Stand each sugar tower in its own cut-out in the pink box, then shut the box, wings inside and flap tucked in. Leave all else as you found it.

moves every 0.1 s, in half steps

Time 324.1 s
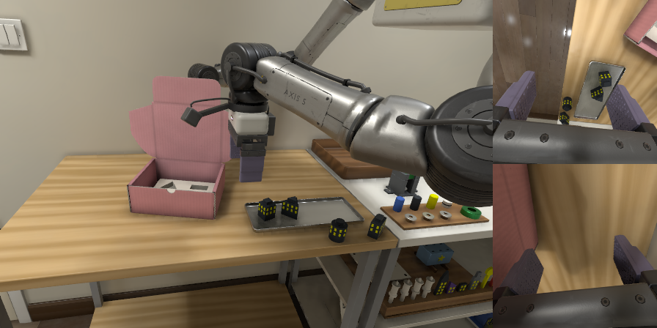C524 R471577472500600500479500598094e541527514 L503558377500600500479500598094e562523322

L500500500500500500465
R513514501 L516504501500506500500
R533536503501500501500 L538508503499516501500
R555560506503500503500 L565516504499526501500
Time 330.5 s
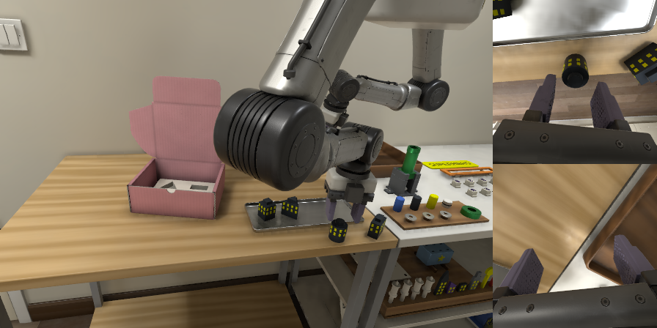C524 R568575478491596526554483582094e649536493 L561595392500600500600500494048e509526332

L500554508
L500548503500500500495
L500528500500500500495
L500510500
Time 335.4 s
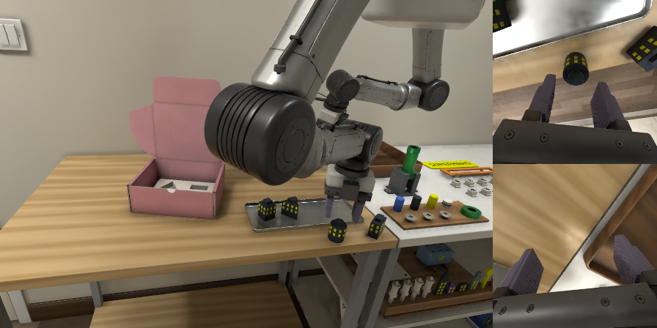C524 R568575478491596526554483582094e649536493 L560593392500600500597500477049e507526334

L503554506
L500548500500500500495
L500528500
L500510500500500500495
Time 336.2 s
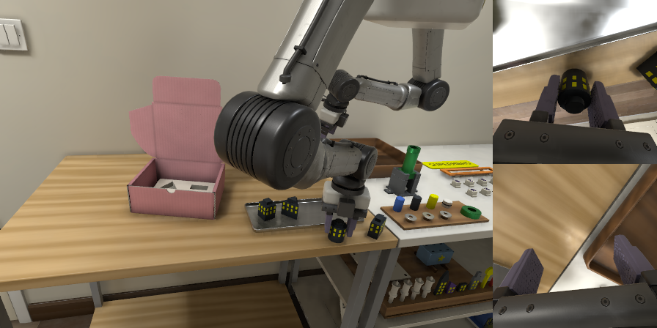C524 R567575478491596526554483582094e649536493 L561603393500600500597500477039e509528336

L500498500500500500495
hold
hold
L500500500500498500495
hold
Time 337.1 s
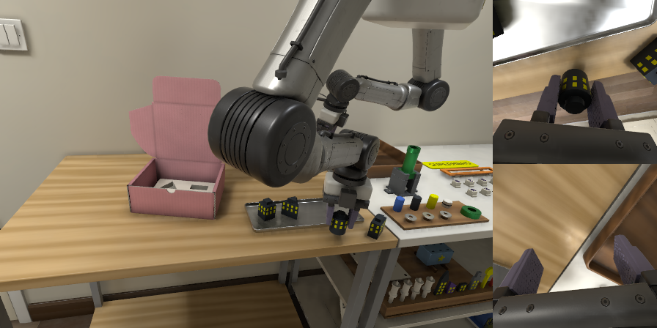C524 R568575478491596526554483582094e649536493 L560596393500600500597500478038e507527335

L438440510499482499500
L413454517499476499500
L400466518500472500500
L399474520500472500500e453456489
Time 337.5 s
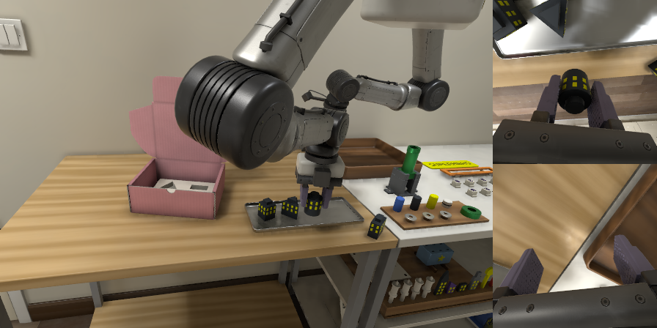C524 R567575478491596526554483582094e649536493 L542586396501600500600499495038e499519331

L397476521500476500500e453458494
L396474525501480501500e456458497
L397472524499484501500
L397470524499486501500
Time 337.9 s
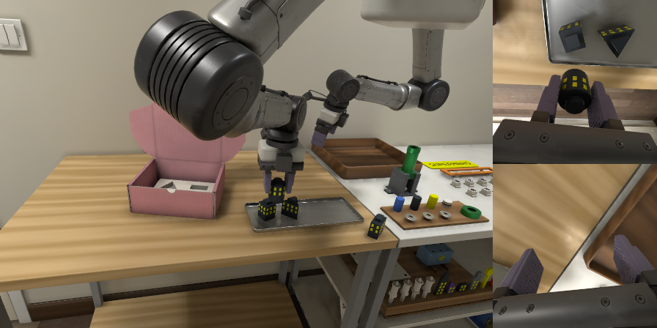C524 R568575478491596526554483582094e649536493 L521581401501600499600500509038e490510330

L397470527500488500500
L399472528500492500500
L397476527500492500500
L397480527501492501500
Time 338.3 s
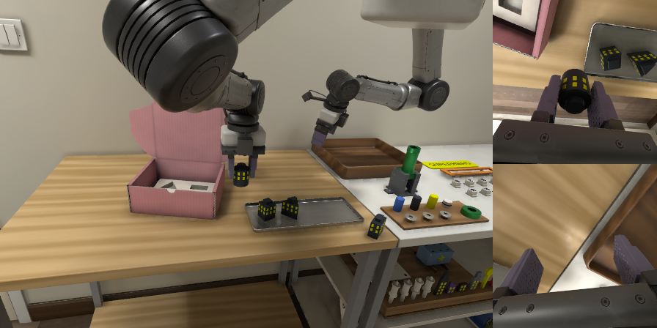C524 R568575478491596526554483582094e649536493 L499575407501600500599499516038e483503331

L397484527501492501500
L396490528500494500500e472480523
L395496530500492500500e472484529
L395502530499492501500e475490532
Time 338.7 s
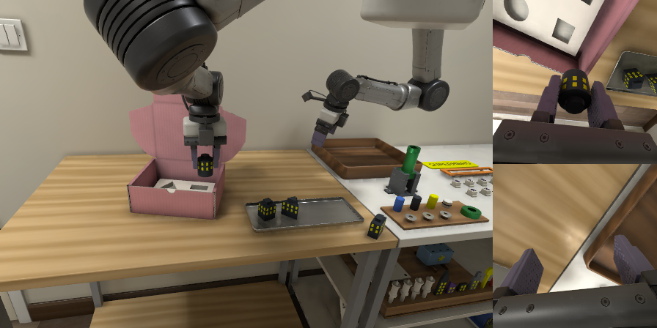C524 R567575478491596526554483582094e649536493 L477574413501600500598499521038e477499335

L397506527499492501500
L396508528500492500500
L399508528501492501500
L417516521
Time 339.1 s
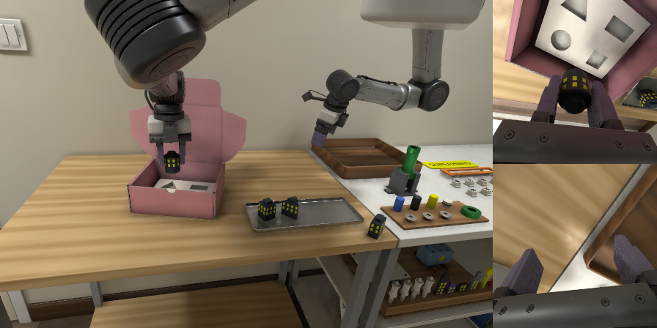C524 R567575478491596526554483582094e649536493 L456576418500600500596500527038e474499343

L442520514499496501500
L471516508
hold
L500500500501500501500
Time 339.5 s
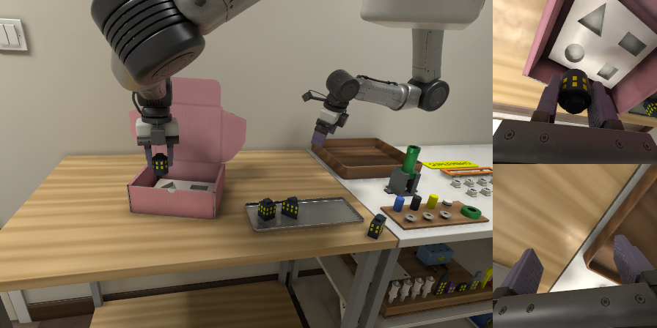C524 R567575478491596526554483582094e649536493 L451578420500600499596500528038e473500348

hold
hold
L497532506
L495562509
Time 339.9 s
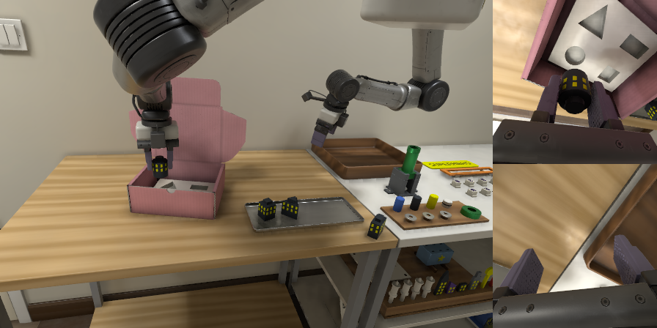C524 R567575478491596526554483582094e649536493 L450582420500600500596500528038e473501348

L499574507
L500566503500500500500
L500550500
L500536500
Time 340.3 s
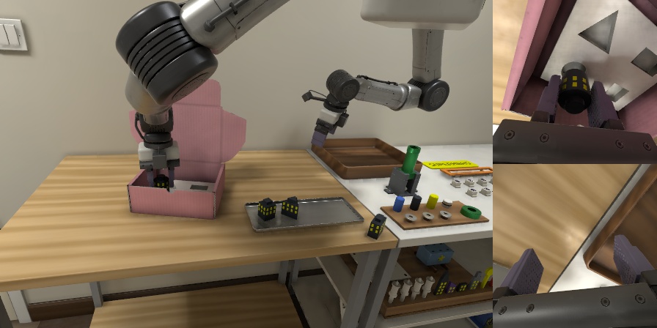C524 R568575478491596526554483582094e649536493 L450595421500600500596500528038e476508354

L500528500
L500524500
L500522500e500504514
L500524500
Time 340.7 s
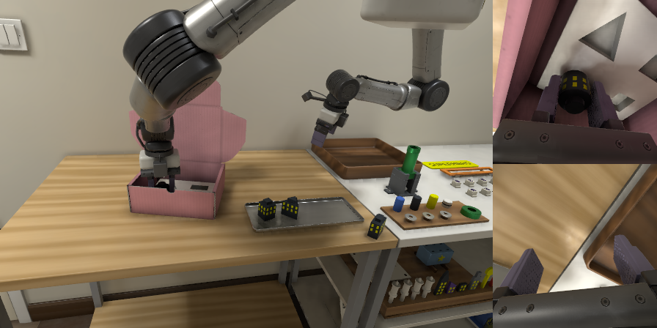C524 R567575478491596526554483582094e649536493 L450600421500600500596500528038e477510357

hold
L500504500
hold
L500500500
L500500500500500500510
L500500500500500500509
hold
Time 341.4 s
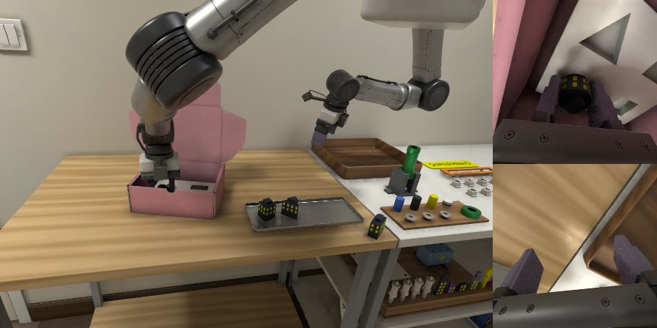C524 R568575478491596526554483582094e649536493 L450601421500600500596500528038e477510358

hold
hold
hold
L500494500
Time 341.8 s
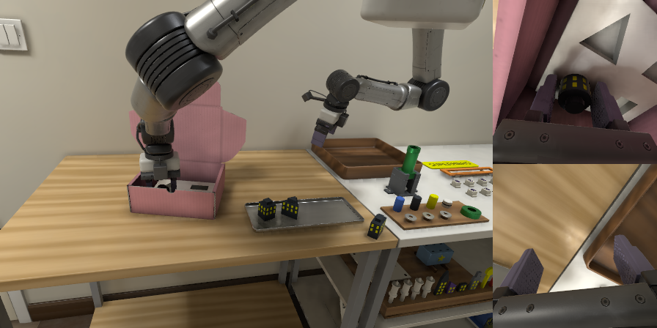C524 R568575478491596526554483582094e649536493 L450601421500600500596500528047e477510358

L500468500
L503438500
L523428499500492500500
L548436502499484499500
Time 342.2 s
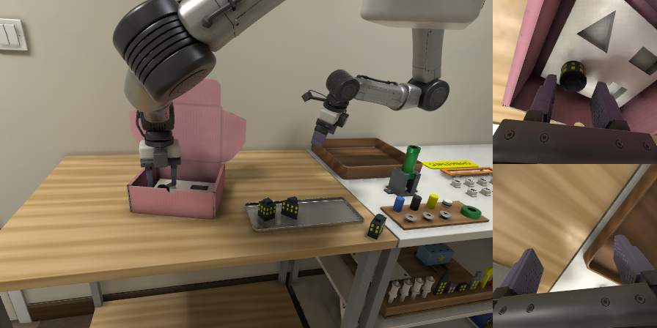C524 R567575478491596526554483582094e649536493 L452591421500600500595500530047e475506353

L575452499499478499500
L589460496500476500497
L597472487500480500500
L600480485501484499500
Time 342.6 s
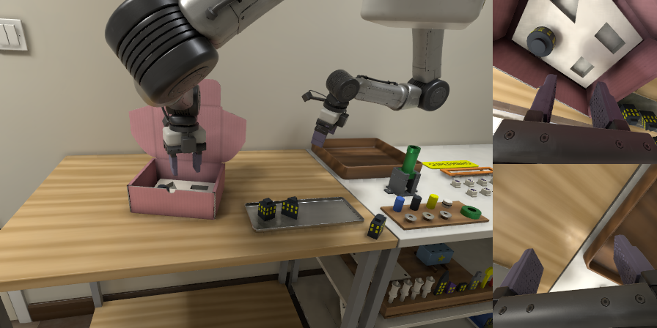C524 R567575478491596526554483582094e649536493 L469582420499600500590501544047e477505345

L601488480501488499500
L603494479499492499500e519510474
L603500476499494499500e519512480
L600504476500494500500
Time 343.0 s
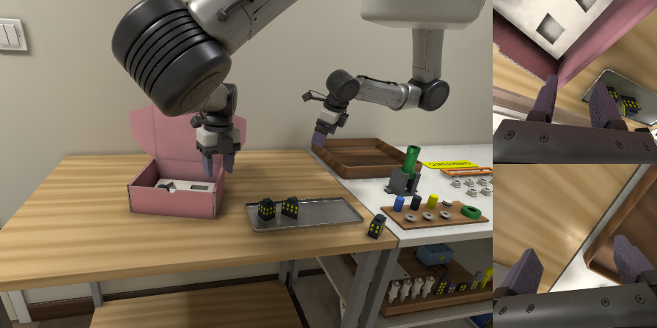C524 R567575478491596526554483582094e649536493 L490580416500600500587500550044e482508339

L600506473
L598506475501496499500
L600506476500496497500
L594510476499496499500
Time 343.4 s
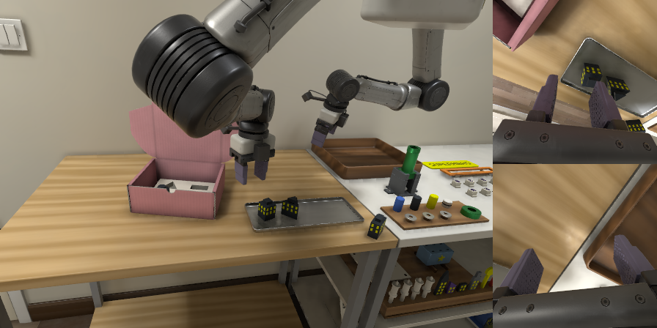C524 R567575478491596526554483582094e649536493 L510581411500600500585500553044e488512335

L573522481500496500500
L546532489
L520524494
hold
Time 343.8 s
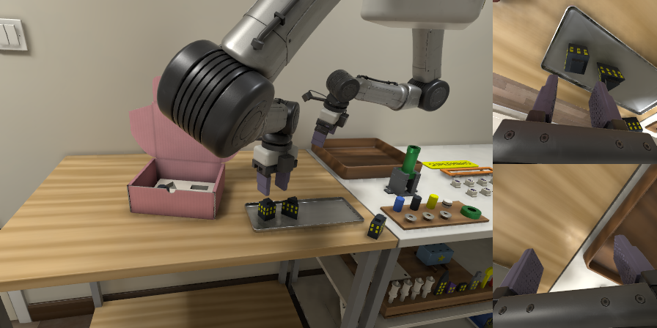C524 R568575478491596526554483582094e649536493 L522586408500600500584500555044e494517334

hold
hold
L495518509500502500500
L491536516500504500500e496512524
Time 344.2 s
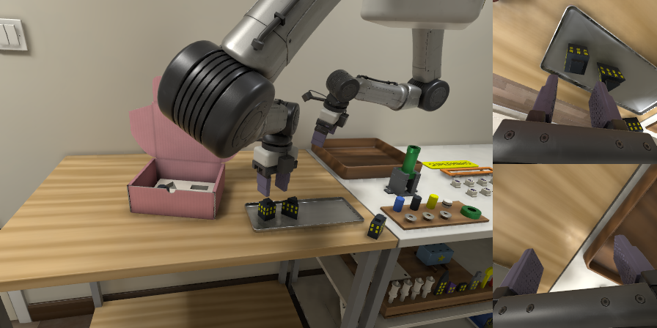C524 R567575478491596526554483582094e649536493 L521588408500600500584500554044e494517335

L491550516500504500500
L493552510499504501495
L497550503
L500544503500500500495
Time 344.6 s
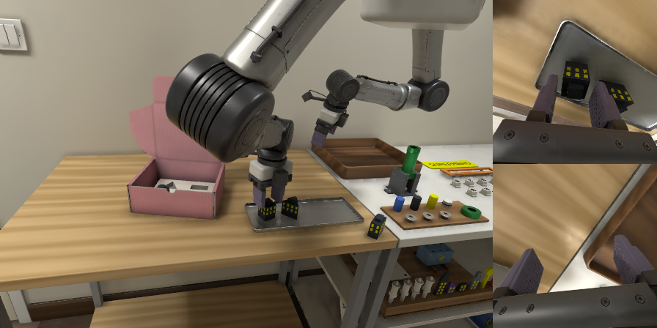C524 R568575478491596526554483582094e649536493 L520598411500600499585501552040e495521339

L499528501500500500495
L500510500500500500495
hold
L500500500500500500495
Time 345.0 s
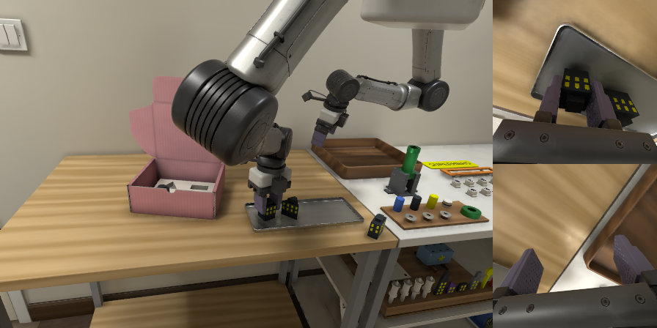C524 R567575478491596526554483582094e649536493 L520602411500600500585500552034e496522340

L500500500500500500495
hold
L500500500500500500495
hold
L500500500500500500504
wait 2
L501474499
L496446499
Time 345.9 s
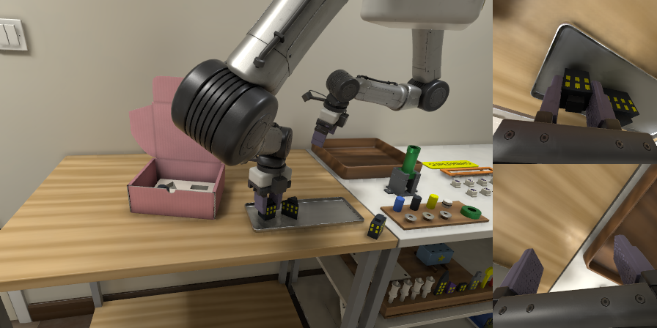C524 R568575478491596526554483582094e649536493 L520600411500600500585500552033e496522340

L476428502500508500500
L454426508500518500500
L431432515500526500500e446450501
L420444515500532500500
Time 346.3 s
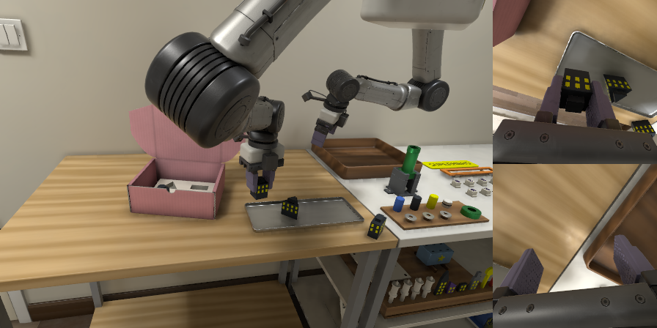C524 R568575478491596526554483582094e649536493 L512585412500600500591500542033e488514338

L413450517500534500500
L413452517500534500500
L410458519500532500500
L409470518500530500500
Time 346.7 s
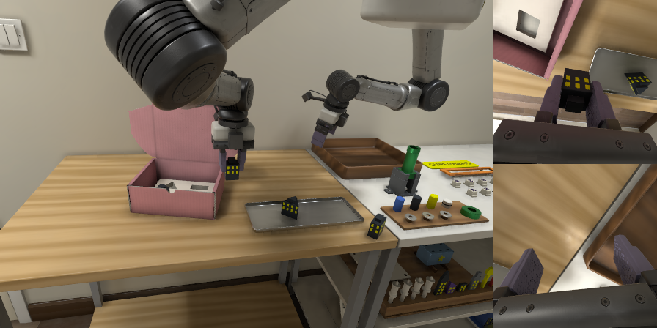C524 R567575478491596526554483582094e649536493 L493575415500600500598500519033e479504339

L404490514500532500500
L405506510500532500500
L421520505500526500500
L445524503500518500500
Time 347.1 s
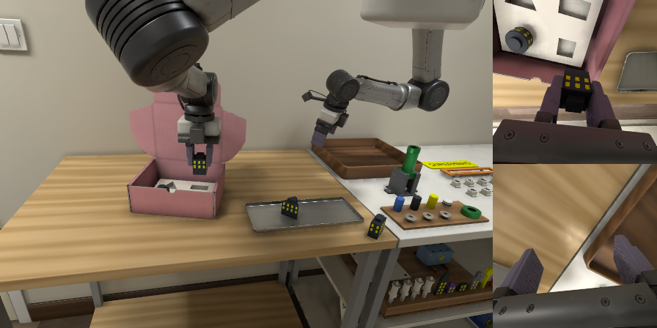C524 R567575478491596526554483582094e649536493 L474576418500600500600500498033e474499342

L473518502
L492506500501504501500
hold
L500500497500500500500
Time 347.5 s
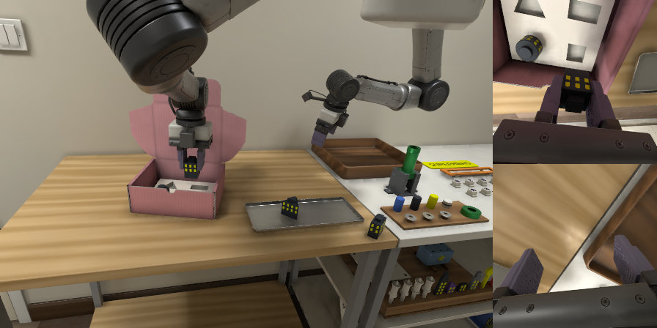C524 R568575478491596526554483582094e649536493 L471578418500600500600500493033e474499343

L500506500
L502532507
L503560511
L505570510e509530528
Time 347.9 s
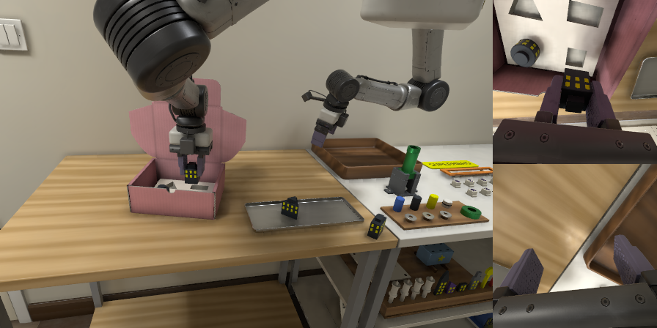C524 R567575478491596526554483582094e649536493 L471584419500600500600500494033e475503345

L502564504e509524525
L500548500
L501536499
L500528500
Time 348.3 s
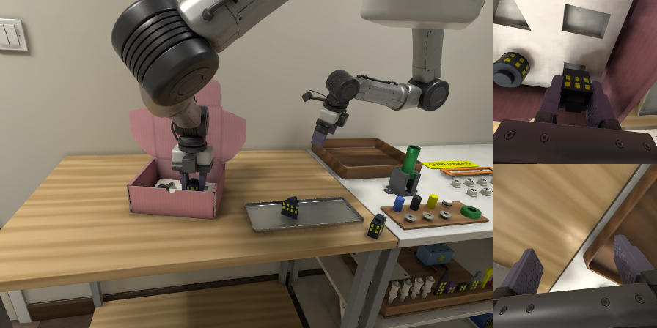C524 R568575478491596526554483582094e649536493 L472595419500600500600500494033e477507349

L499524499
L500524500
L500522500
L500514500
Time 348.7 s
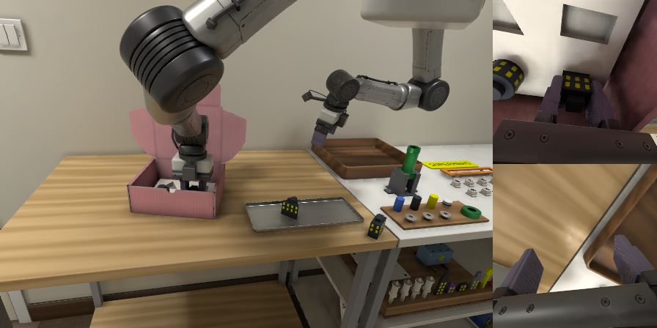C524 R568575478491596526554483582094e649536493 L471601419500600500600500494033e478510351

hold
hold
L500500500500500500510
hold
hold
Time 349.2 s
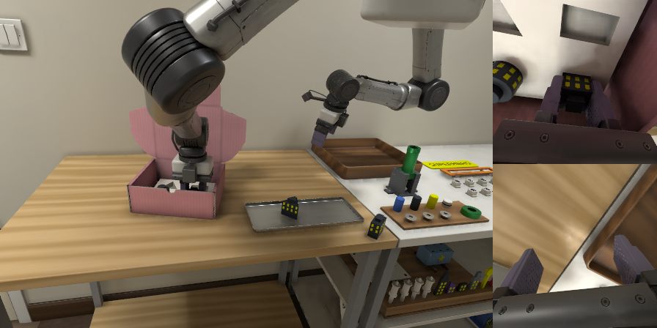C524 R568575478491596526554483582094e649536493 L471601419500600500600500494036e478510351

hold
hold
hold
L500494500
L499466501
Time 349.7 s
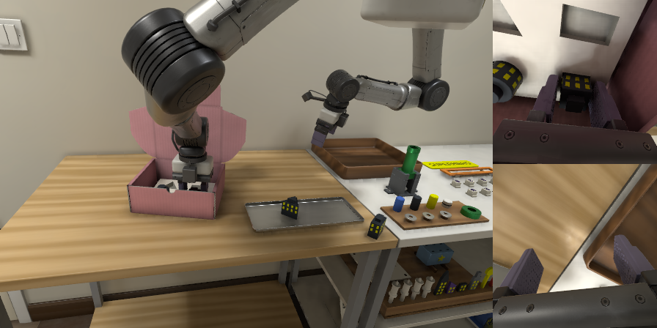C524 R568575478491596526554483582094e649536493 L472601419500600500600500494043e478510351

L499434501
L503408500503498500500
L517400500507498498500
L551418496510498498500
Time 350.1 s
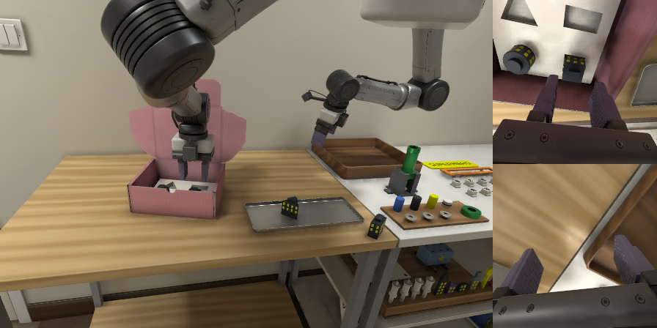C524 R567575478491596526554483582094e649536493 L473584420500600503600500495043e475503345

L586450491511500500509
L610480486510500498500e517504467
L614496481507500498500e521514475
L614504481506500500500
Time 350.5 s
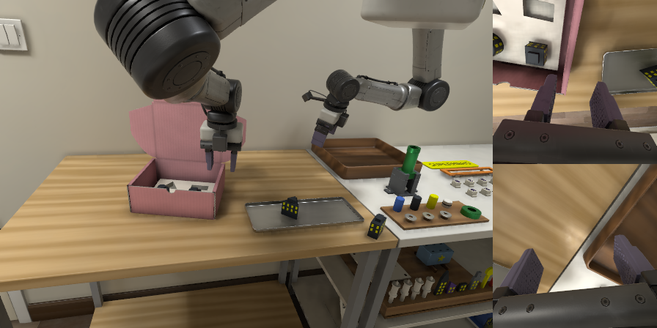C524 R568575478491596526554483582094e649536493 L492577417500600509600500495051e479502337

L614508481506500500500
L614512481
L611514479501498499500
L611514479503500500500
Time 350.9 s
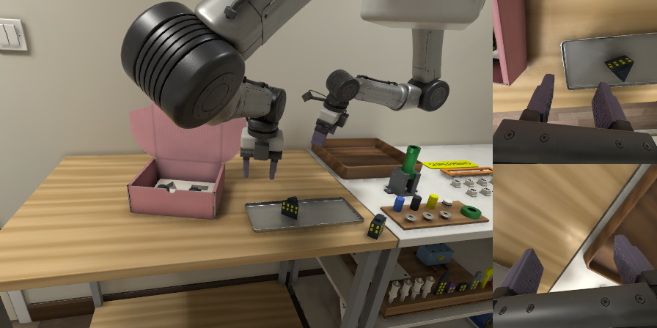C524 R567575478491596526554483582094e649536493 L516579413500599512600500495052e486510335

L607518480503500500500
L582528484
L553534490501500499500e526524505
L524526495
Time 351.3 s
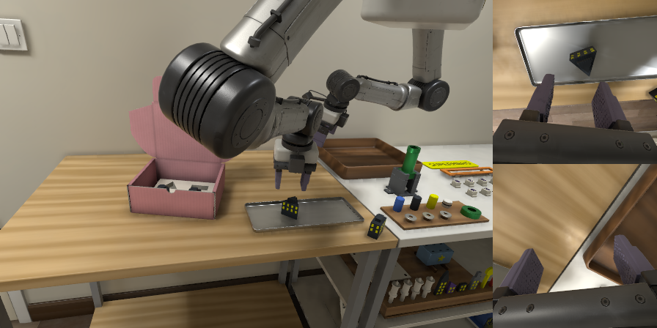C524 R568575478491596526554483582094e649536493 L533585409500599513600500495052e494518334

hold
hold
hold
hold
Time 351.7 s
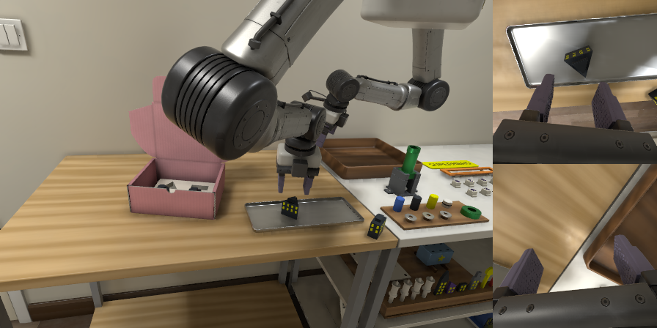C524 R567575478491596526554483582094e649536493 L534586409501599514600500495052e495518335

L500516514
L501534528
L502546532
L503552523500500500495
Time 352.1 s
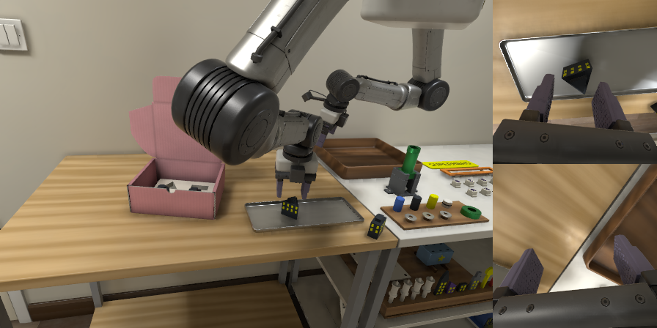C524 R568575478491596526554483582094e649536493 L535593414501599514600500495052e496522339

L502554510
L500548503500500500495
L500528500
L500510500500500500495
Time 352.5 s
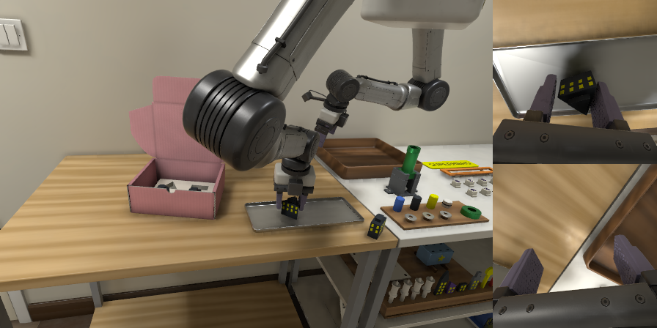C524 R568575478491596526554483582094e649536493 L535601415501599513600500495047e499525342

hold
L500500500500500500495
hold
L499500499500500500495
hold
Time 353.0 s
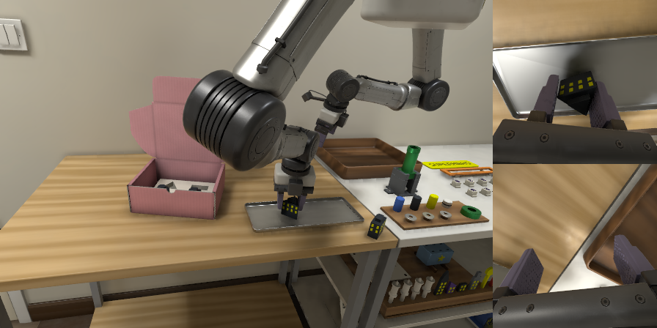C524 R568575478491596526554483582094e649536493 L535601415501599513600500495042e499525342

L500500500500500500495
hold
hold
L500500500500500500495
L500500500500500500495
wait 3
L500500500500500500504
hold
hold
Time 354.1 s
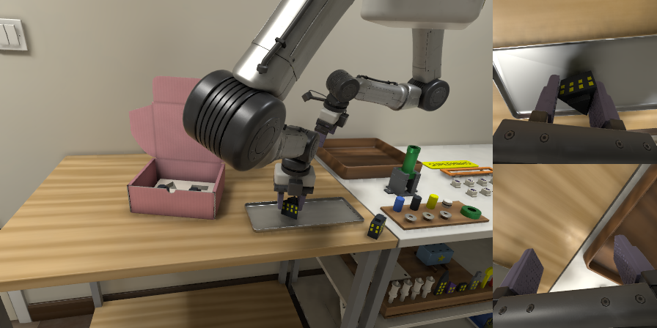C524 R568575478491596526554483582094e649536493 L535601415501599513600500495040e499525342

L500470500
L494440500
L465426505500494500500e466470490
L434432512500488500500e456462491
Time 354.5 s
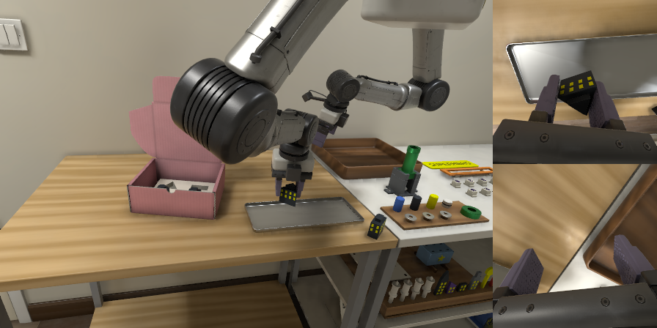C524 R568575478491596526554483582094e649536493 L530590416500599514600500498040e496522340

L409440518500484500500e453458494
L400452521500482500500e457458495
L394458521500480500500
L393460523500482500500
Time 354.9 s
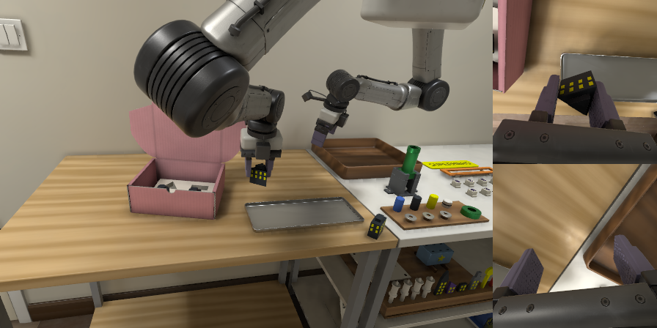C524 R568575478491596526554483582094e649536493 L510580420499599513599500511040e486513339

L392464524500482500500
L392468524501482501500
L389474524501484501500
L389484524500486500500
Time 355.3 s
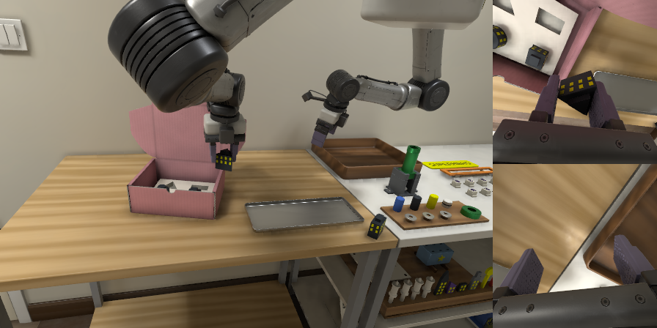C524 R568575478491596526554483582094e649536493 L487574425497599513597500523040e480506340

L389494524500484500500
L389502524501482501500e477484528
L387506523501478501500
L389508521501476501500
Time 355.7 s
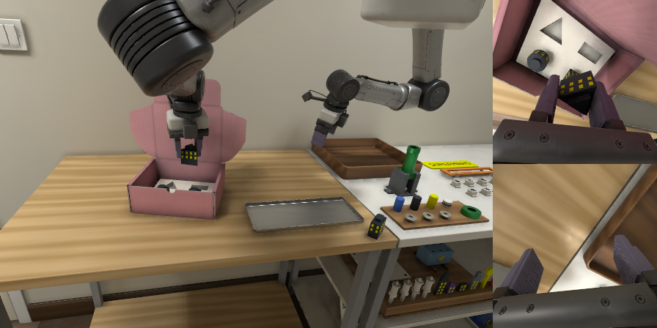C524 R567575478491596526554483582094e649536493 L463574430495599513593500536040e475503345

L411514518500480500500
L437520512500486500500
L468516508501492501500
hold
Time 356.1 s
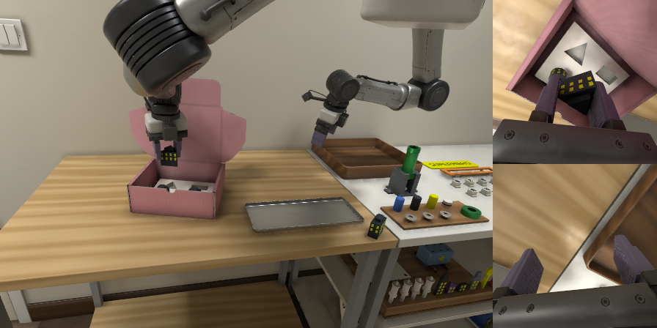C524 R567575478491596526554483582094e649536493 L452577432494599513589500545040e474504351

hold
L501500499
L499504501
L492528514
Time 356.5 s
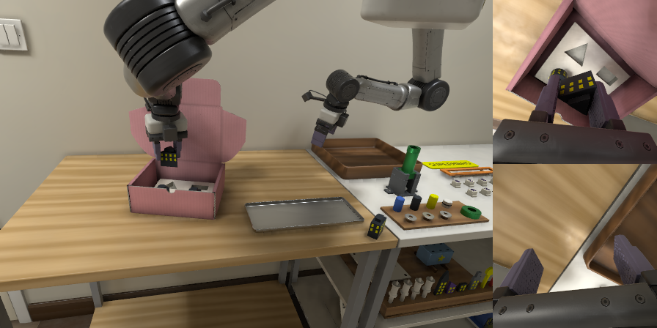C524 R567575478491596526554483582094e649536493 L452578432494599513589500545040e474504351

L485556527
L488568527
L492564514
L497552503
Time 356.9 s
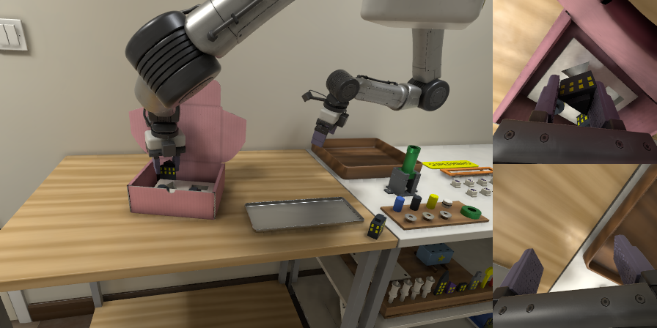C524 R568575478491596526554483582094e649536493 L449591436494599513589500545040e476510360

L500540500
L500530500500502500500
L500526500
L500526500
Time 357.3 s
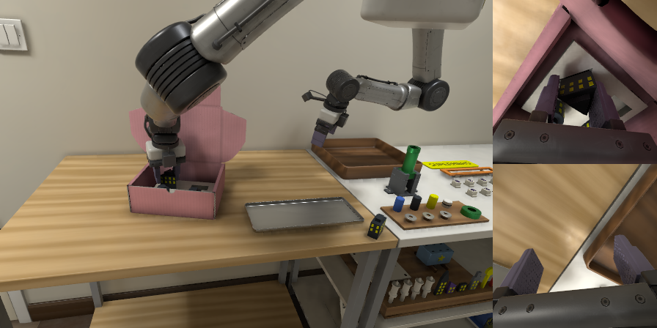C524 R567575478491596526554483582094e649536493 L449598437494599514590499544040e478513363

L500524500
L501516499
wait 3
L500498500500500500510
L500498500500500500509
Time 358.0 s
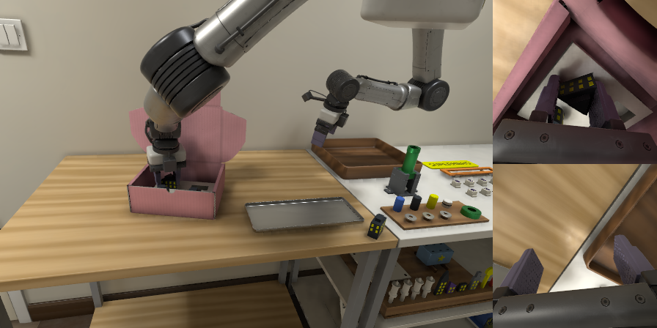C524 R568575478491596526554483582094e649536493 L450601436494599513590500544040e479514364

hold
hold
hold
hold
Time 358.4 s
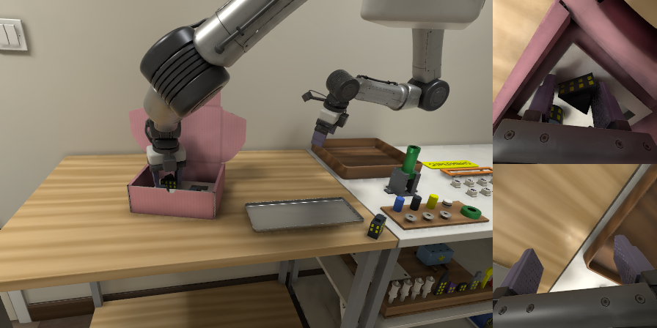C524 R567575478491596526554483582094e649536493 L449600436494599513590500544049e479514364

L500484500
L499452501e481476482
L511428497500496500500
L535424489499492499500
